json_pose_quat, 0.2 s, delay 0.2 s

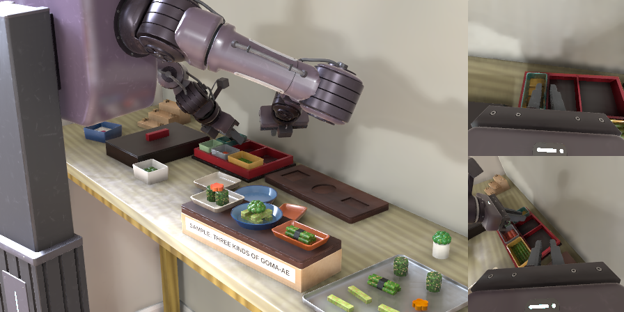R 554 -87 118, 54 57 -62, 72 -69 0, 17. L 597 94 47, 71 -6 -70, -15 -99 -6, 17. Base. Camera -832 -1171 733, 70 62 -36, 66 -75 -3
{"right": {"position": [0.554, -0.087, 0.118], "rotation": [0.171, -0.828, -0.353, -0.401], "gripper": 0.017}, "left": {"position": [0.597, 0.094, 0.047], "rotation": [0.000, -0.919, 0.083, -0.385], "gripper": 0.017}, "base": [0.000, 0.000, 0.000]}

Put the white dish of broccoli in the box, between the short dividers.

{"right": {"position": [0.511, -0.043, 0.114], "rotation": [0.196, -0.810, -0.406, -0.375]}, "left": {"position": [0.579, 0.109, 0.077], "rotation": [-0.008, -0.915, 0.097, -0.391]}}
